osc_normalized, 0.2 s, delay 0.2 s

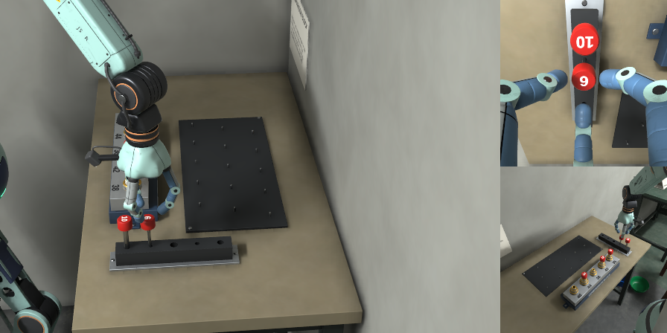R 480 -112 120, 0 0 -100, 14 99 0, 37, tips 0 -26 146, 23 13 146, -23 13 146. Base. Camera 1002 -1280 1028, -22 81 -54, 96 27 1

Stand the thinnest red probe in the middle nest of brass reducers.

[0.002, 0.000, -0.085, 0.000, 0.000, 0.000, 0.57, 0.000, 0.025, 0.000, -0.022, -0.010, 0.001, 0.022, -0.012, 0.000, 0.000, 0.000, 0.000]
